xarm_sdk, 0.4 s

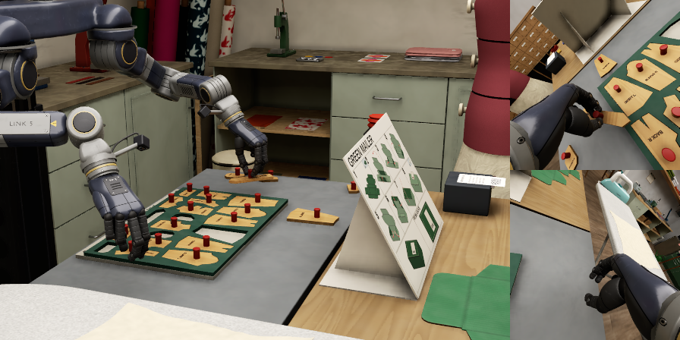R 462 -378 112, 0 0 -100, 87 -50 0, 30, tips 15 24 124, 24 69 125, 6 69 125, -10 40 66, -22 39 60. L 446 267 76, 0 0 -100, -99 14 0, 7, tips 15 -36 124, 23 -60 126, 6 -56 126, -10 -41 63, -21 -39 57. Base. Camera 1099 -1389 612, -35 89 -29, 93 36 -1
right.set_servo_cartesian([461.6, -378.2, 112.1, -179.9, 0.1, 60.1])
right.set_gripper_position(268)
right.move_thumb(15.2, 23.7, 124.0)
right.move_index(23.7, 69.1, 125.4)
right.move_middle(6.2, 68.8, 125.3)
right.move_ring(-10.0, 40.1, 65.6)
right.move_little(-21.6, 39.3, 59.6)
left.set_servo_cartesian([445.8, 266.6, 75.8, -179.9, 0.3, -98.2])
left.set_gripper_position(61)
left.move_thumb(15.1, -36.3, 124.2)
left.move_index(23.4, -60.3, 125.5)
left.move_middle(6.0, -56.1, 125.5)
left.move_ring(-9.8, -41.1, 62.9)
left.move_little(-21.2, -39.2, 56.7)
base.move(0.0, 0.0, 0.0)

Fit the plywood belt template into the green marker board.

right.set_servo_cartesian([461.4, -378.3, 112.2, -179.9, 0.0, 60.1])
right.set_gripper_position(269)
right.move_thumb(15.3, 23.8, 124.1)
right.move_index(23.7, 69.0, 125.4)
right.move_middle(6.1, 68.9, 125.3)
right.move_ring(-10.0, 40.0, 65.3)
right.move_little(-21.4, 39.3, 59.7)
left.set_servo_cartesian([401.0, 191.4, 75.1, -180.1, -0.2, -136.9])
left.set_gripper_position(0)
left.move_thumb(14.9, -39.8, 123.5)
left.move_index(23.0, -57.8, 124.9)
left.move_middle(6.0, -54.8, 125.1)
left.move_ring(-9.8, -41.2, 62.8)
left.move_little(-21.0, -39.1, 56.6)
